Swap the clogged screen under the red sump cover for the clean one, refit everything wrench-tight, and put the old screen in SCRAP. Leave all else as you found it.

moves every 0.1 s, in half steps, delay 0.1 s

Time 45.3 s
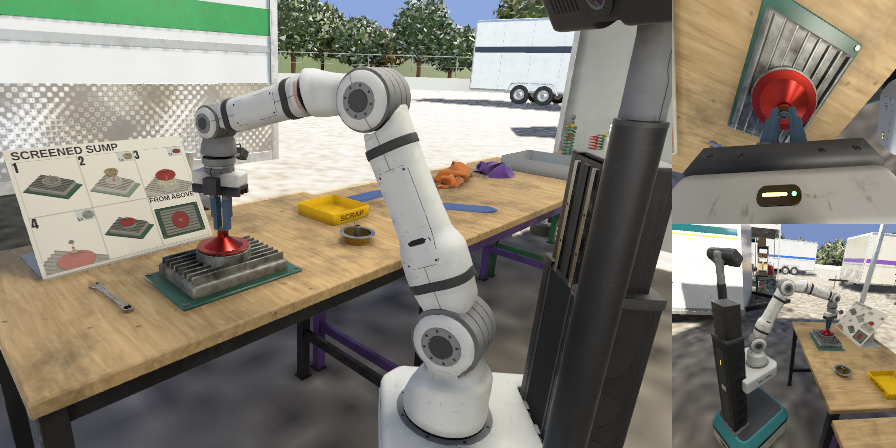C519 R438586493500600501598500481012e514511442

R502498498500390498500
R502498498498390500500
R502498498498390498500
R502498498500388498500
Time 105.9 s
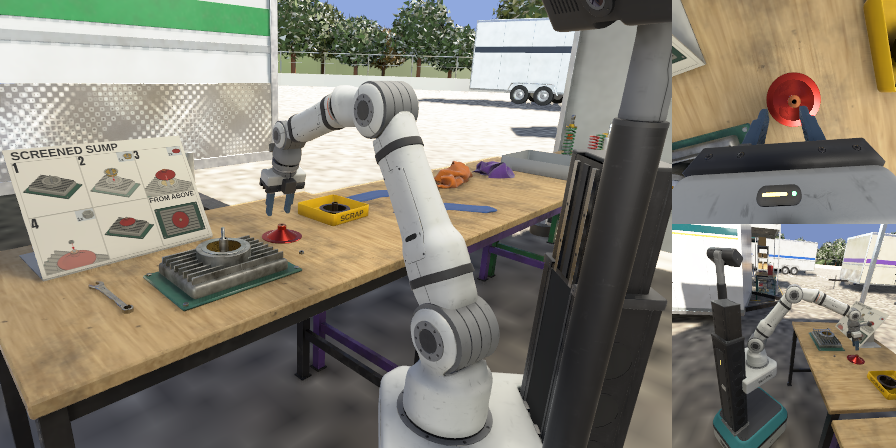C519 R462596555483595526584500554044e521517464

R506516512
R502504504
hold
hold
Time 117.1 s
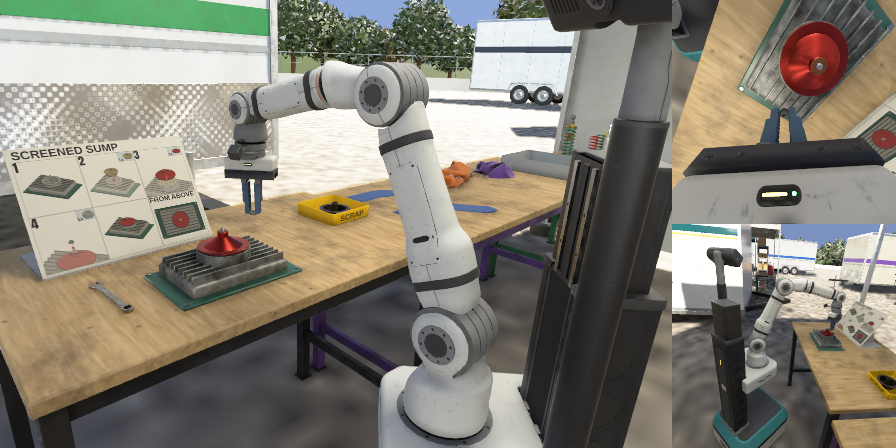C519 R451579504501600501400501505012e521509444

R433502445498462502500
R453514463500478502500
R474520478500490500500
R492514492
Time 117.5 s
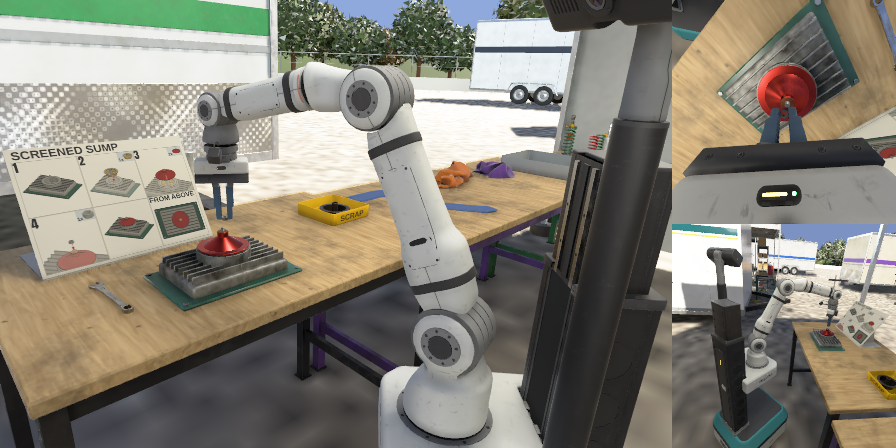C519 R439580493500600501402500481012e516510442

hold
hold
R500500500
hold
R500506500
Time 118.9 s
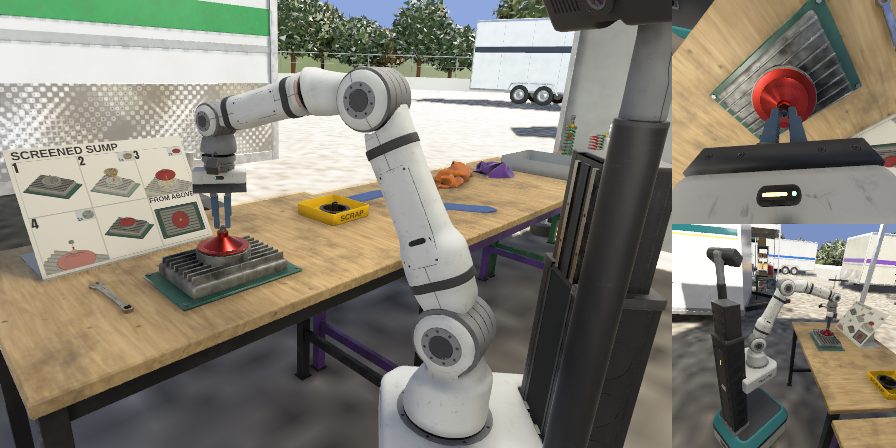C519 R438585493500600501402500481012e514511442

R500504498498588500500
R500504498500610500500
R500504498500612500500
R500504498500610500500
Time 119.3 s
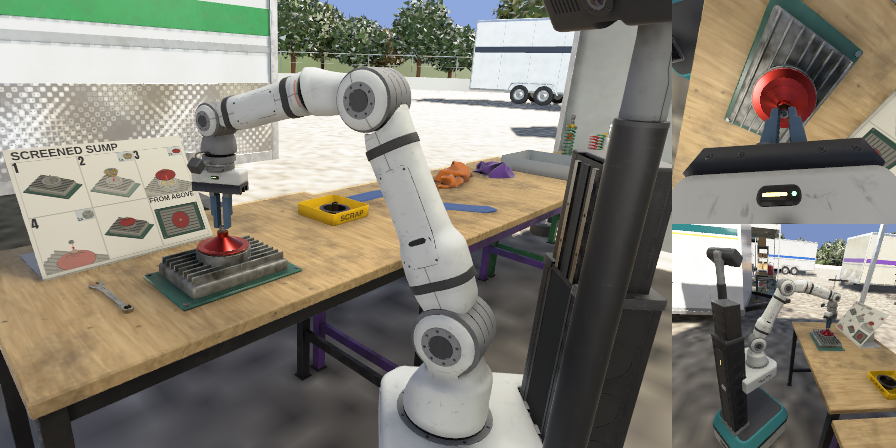C519 R439585493500600500405500530012e514511442

R500504498500610500500
R500504498500612500500
R500504498500612500500
R500504498500612500500
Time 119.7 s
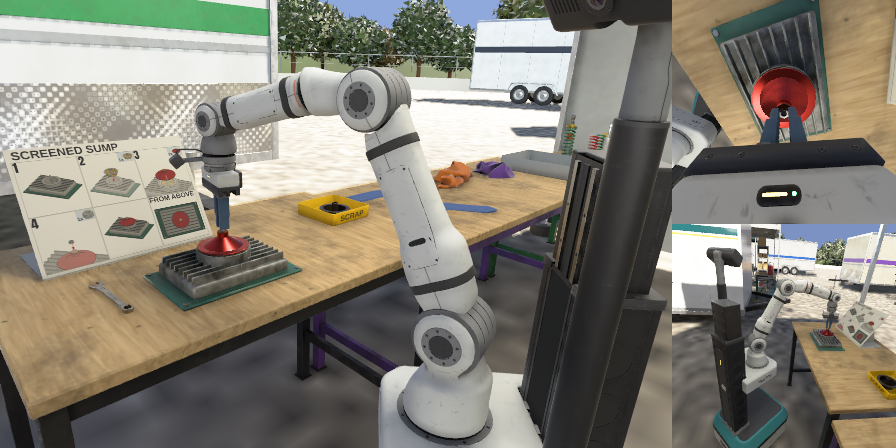C519 R439585493500600501455499589012e514511442

R500504498500612502500
R500504498500612502500
R500504498500610500500
R500504498498610500500
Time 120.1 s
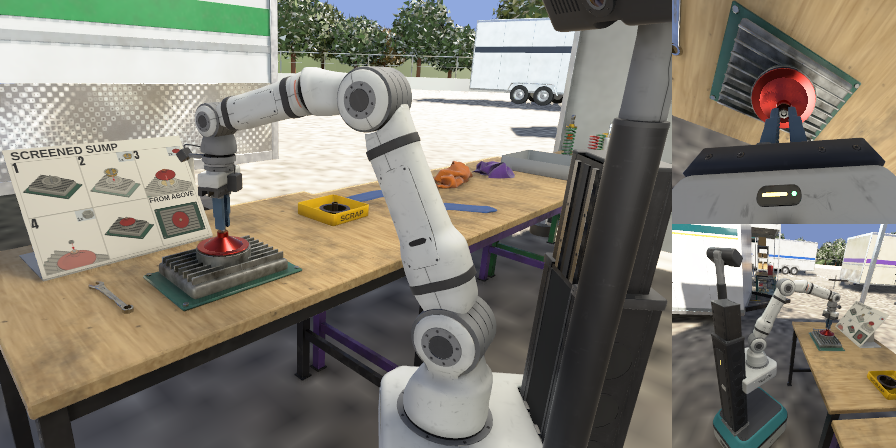C519 R439585493500600501533499594012e515511442

R500504500498612500500
R500504500500612500500
R500504500500612500500
R500504500500612500500
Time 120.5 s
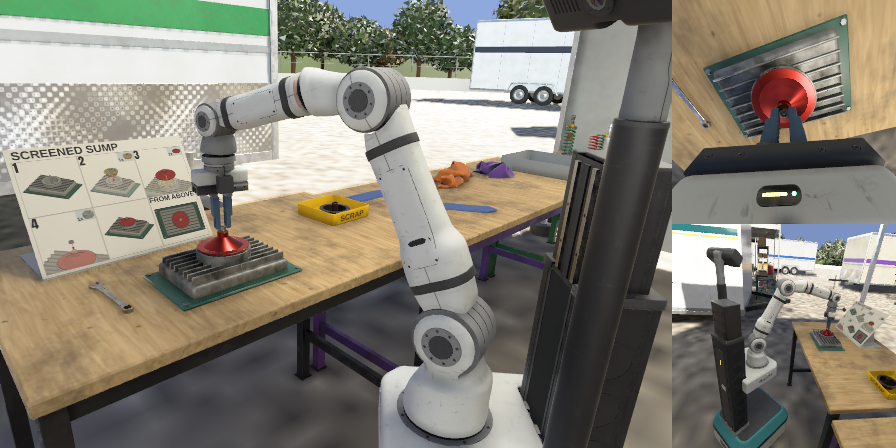C519 R439585493500600500591500542012e514511442

R500504500500612500500
R500504500500612500500
R500504500500610500500
R500504500500610500500
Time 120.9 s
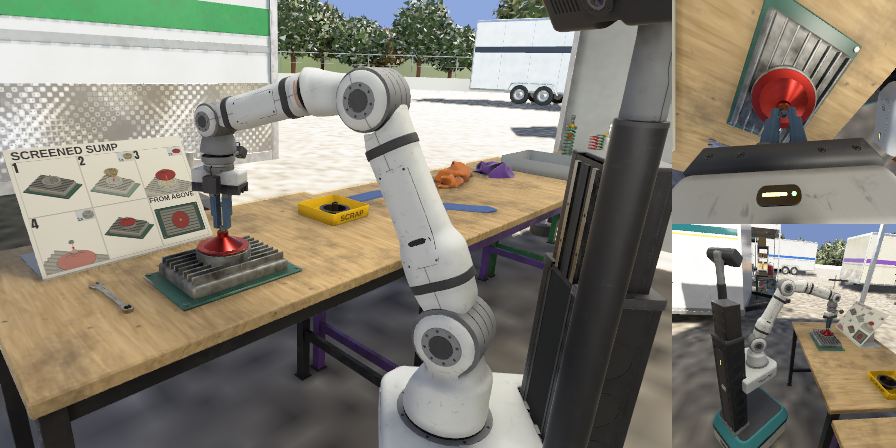C519 R438585493500600500593500464012e514511442

R500504500500612500500
R500504500500612500500
R500504500500612500500
R500504498500612500500
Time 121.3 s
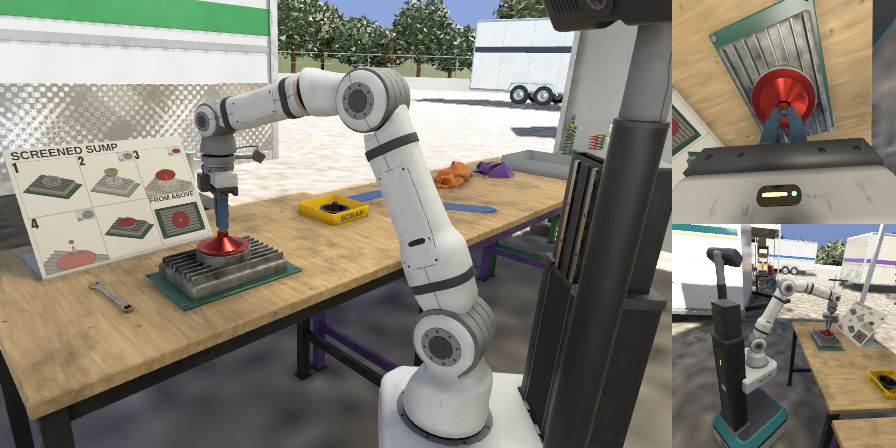C519 R438585493500600500540500408012e514511442

R500502498500604500500
R500502498500566500500
R500502498500526500500
R500502498500506500500
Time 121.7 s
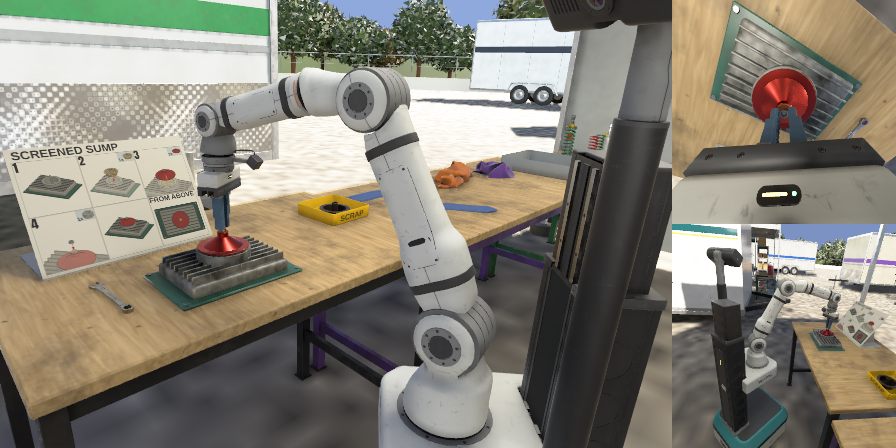C519 R438585493500600500474500403012e514511442

hold
hold
R500500500
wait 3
R500500500500500500510
R500500500500500500509
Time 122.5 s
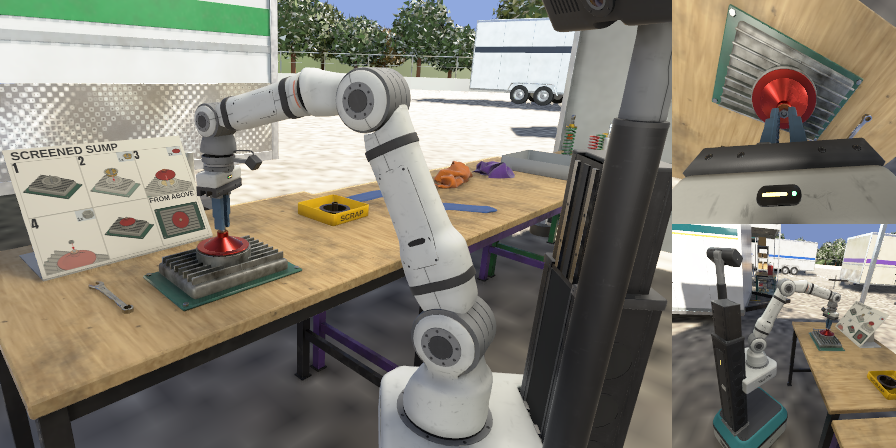C519 R438585493500600500472500404012e514511442

hold
hold
R500500500500498500500
R500500500500464500500
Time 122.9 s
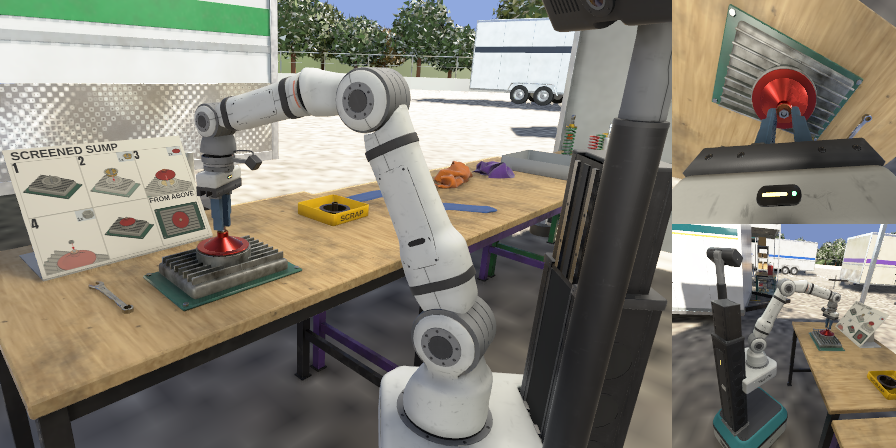C519 R438585493500600500472500404021e514511442

R502502498500422500500
R502502498500396500500
R500500500500390500500
R500500500500388500500
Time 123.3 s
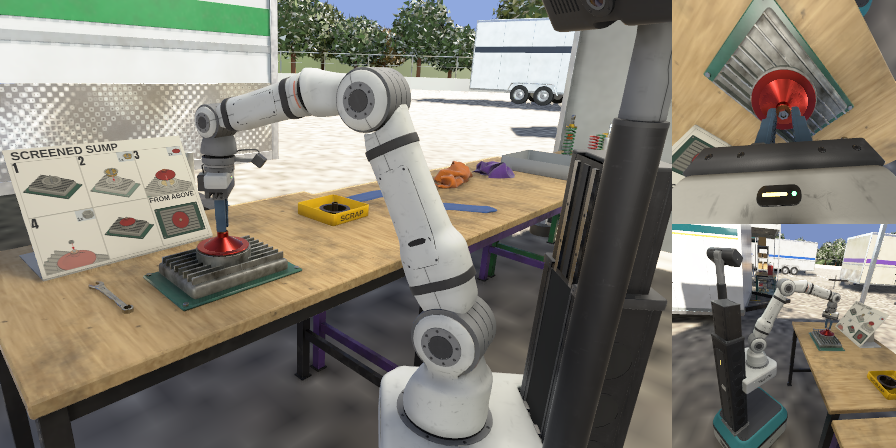C519 R439585493500600500518500402021e514511442

R500500500498388500500
R500498500498390500500
R500500500500390500500
R500500500500390500500
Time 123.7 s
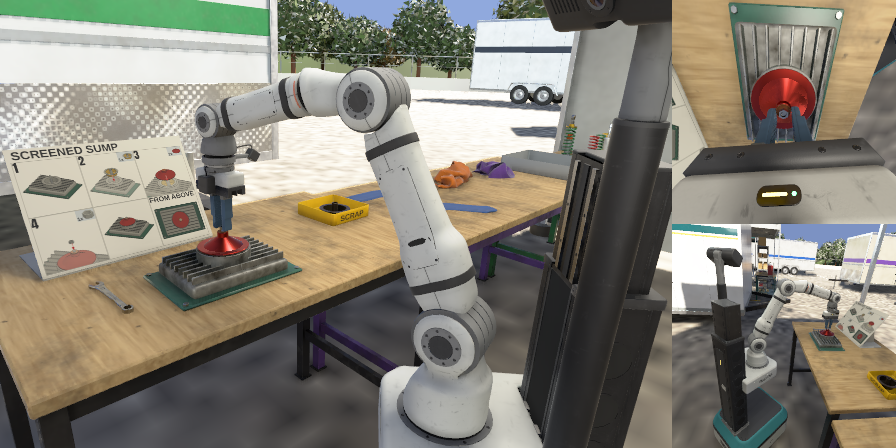C519 R438585493500600500583500445021e514511442

R500500500500388500500
R500500500500388500500
R502500500500390500500
R500498500500390500500
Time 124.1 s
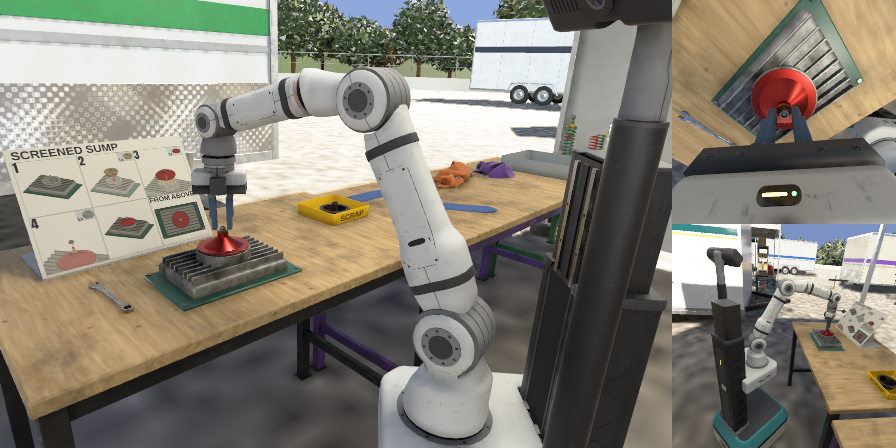C519 R438586493500600500598500522021e514511442

R500500500500390500500
R500500500500388500500
R500500500500388500500
R500500500500390500500
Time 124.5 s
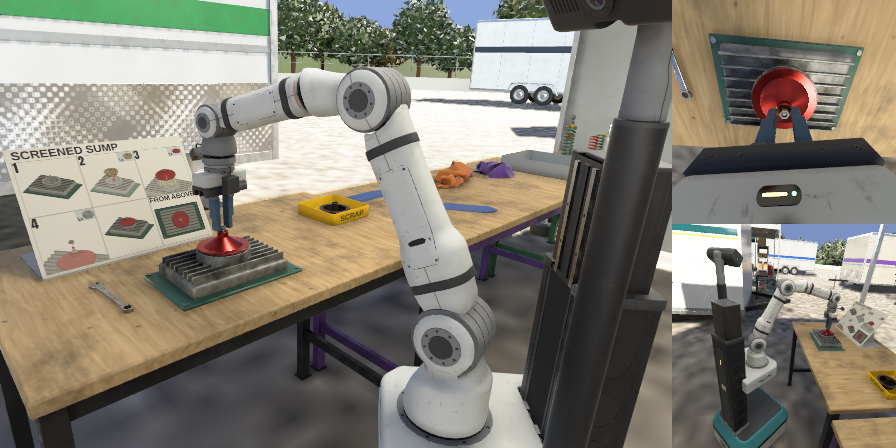C519 R438586493500600500552500586021e514511442

R500500500500390500500
R500498500500390500500
R500498500500390500500
R500500500502388500500
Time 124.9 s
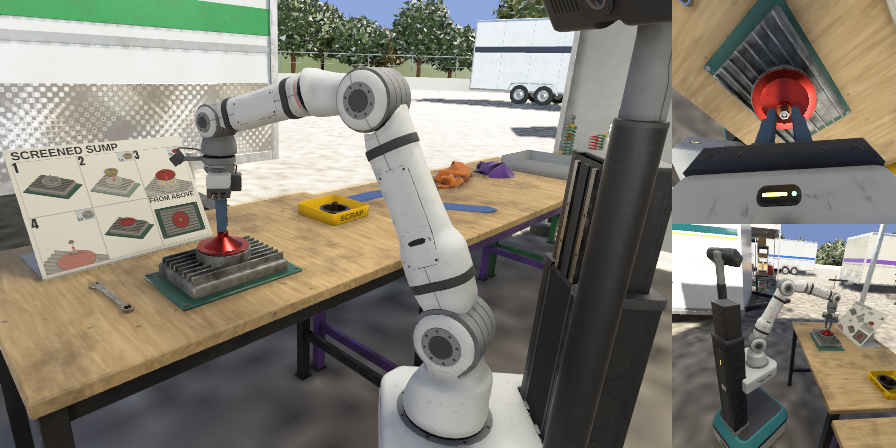C519 R438585493500600500474500597021e514511442

R500500500502388500500
R500500500500390500500
R500500500500390500500
R500500500500388500500
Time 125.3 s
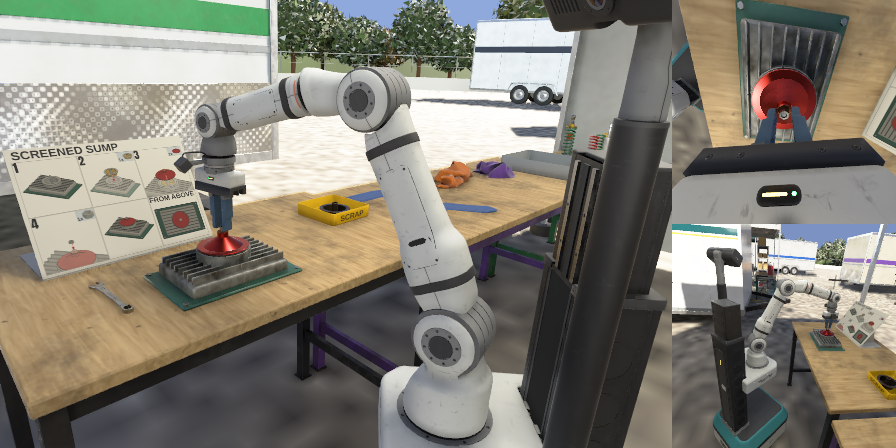C519 R438585493500600500413500548021e514511442

R502498500500392500500
R500500500500426500500
R500500500500468500500
hold
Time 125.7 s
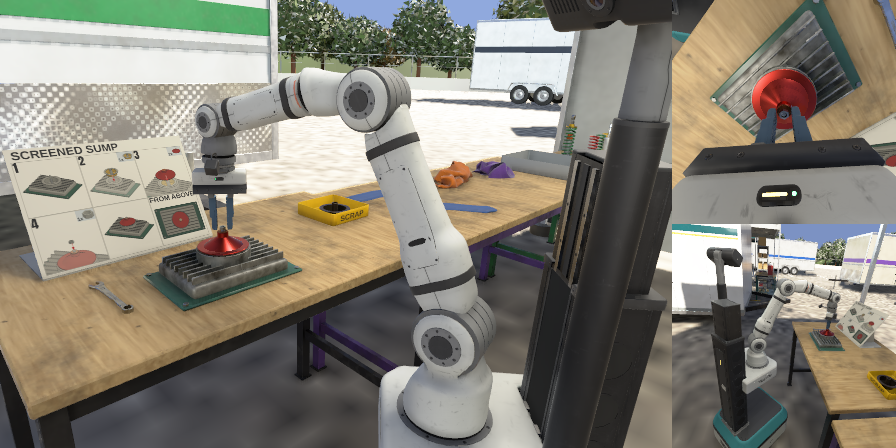C519 R438585493500600500402500480021e515511442

R500500500500500500479
hold
hold
hold
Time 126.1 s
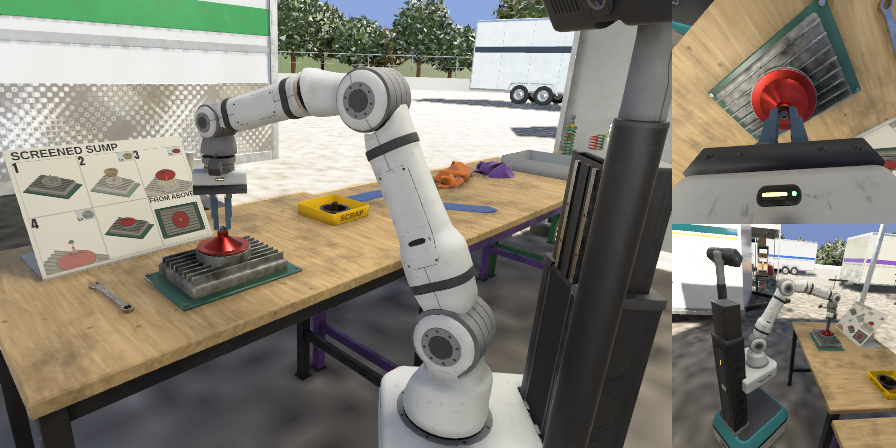C519 R439586493500600500403500477013e514511442

R500500500500504500500
R500500500500536500500
R500500500500578500500
R500500500500604500500
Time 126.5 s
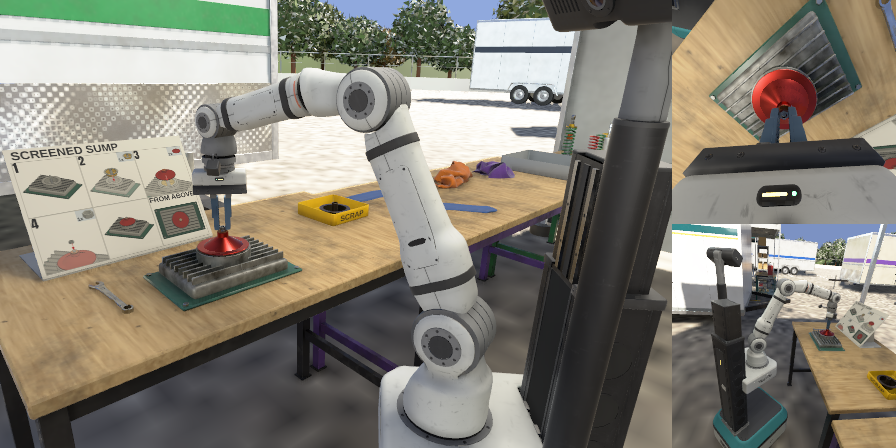C519 R438586493500600500401500486012e514511442

R500500500500610500500
R500500500500610500500
R500500500500610500500
R500500500500612500500
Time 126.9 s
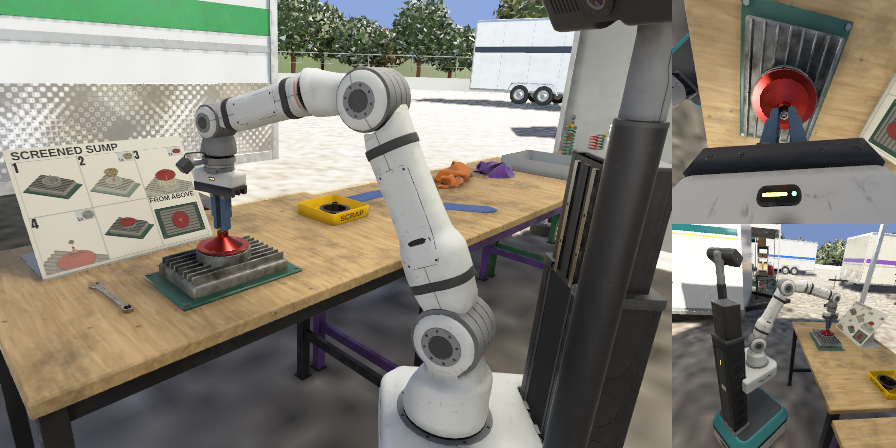C519 R438586493500600500420500559012e514511442

R500500500500612500500
R500500500500610500500
R502500500500610500500
R502500498500612500500
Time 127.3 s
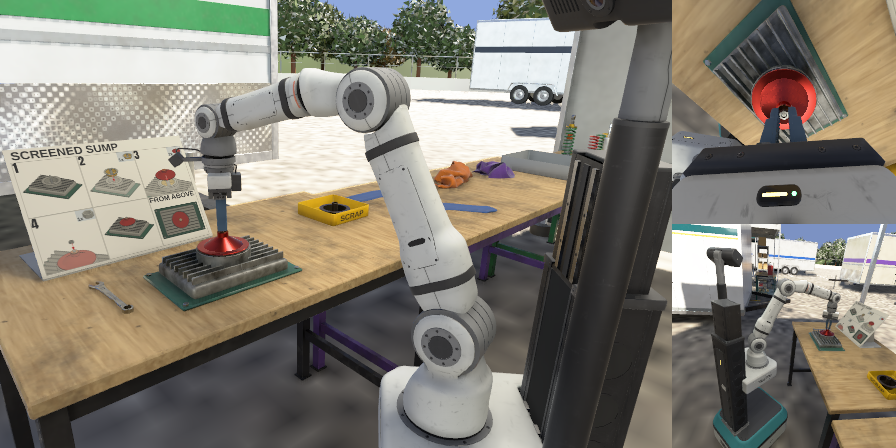C519 R438586493500600500487500599012e514511442

R502500498500612500500
R502500498500610500500
R502500498500610500500
R500500498500610500500
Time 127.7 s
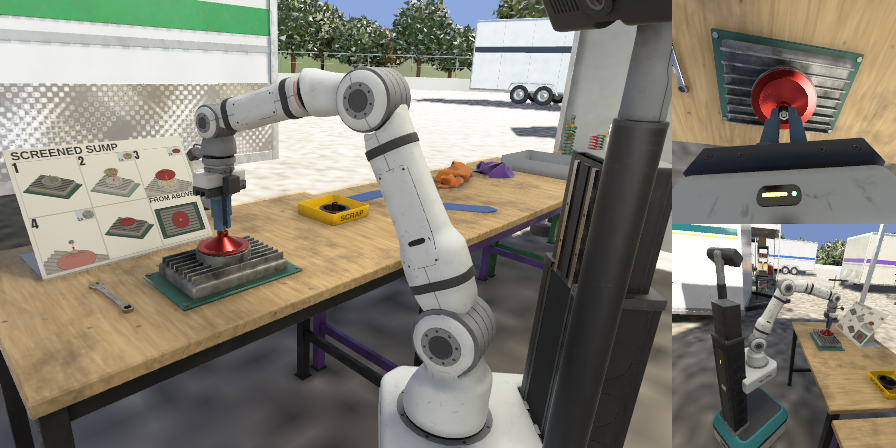C519 R438586493500600500563500578012e514511442

R500500498500612500500
R500500498500612500500
R500500498500610500500
R500500498500610500500
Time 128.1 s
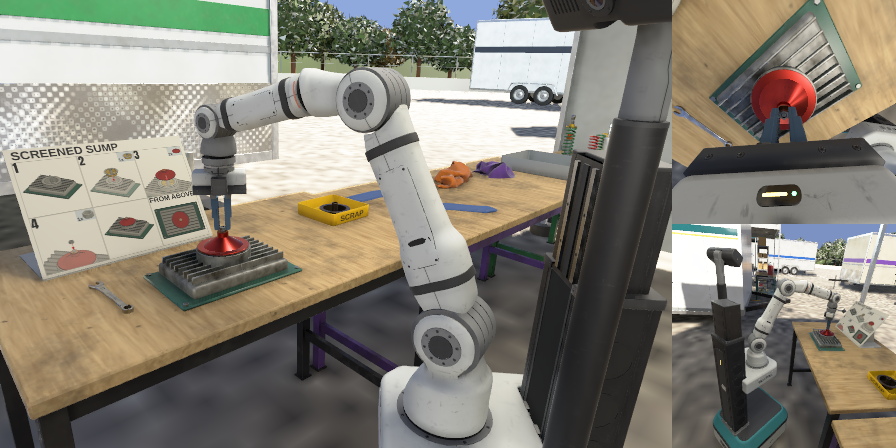C519 R438586493500600501600500508012e514511442

R500500498500610500500
R500500498500610502500
R500500498500612502500
R500500498500612500500
